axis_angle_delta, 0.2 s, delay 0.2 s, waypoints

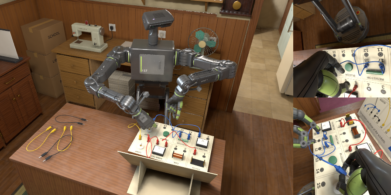R 455 28 914, -62 24 -74, 67 65 -35, 0, tips 17 36 105, 18 57 108, 6 44 63, -10 42 56, -22 41 51. L 441 161 955, 55 -2 -83, 78 36 51, 12, tips 15 -28 124, 15 -66 125, 7 -43 74, -10 -41 66, -22 -39 59. Base. Camera 1494 65 1827, -81 -6 -58, -8 100 1

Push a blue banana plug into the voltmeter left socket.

right position: 0.0 0.1 0.0; thumb: 0.1 1.1 -0.5; index: 0.2 -1.2 -0.7; middle: 0.0 0.0 0.0; ring: 0.0 0.0 0.0; little: 0.1 -0.1 0.1
left position: -1.0 -3.5 1.5; rotation: -0.16 -0.44 -0.88 31.8; gripper: 1.2; thumb: 0.0 0.0 0.0; index: -0.1 0.0 0.0; middle: -0.1 0.0 0.0; ring: 0.0 0.0 0.0; little: 0.0 0.0 0.0
base: 0.0 0.0 0.0
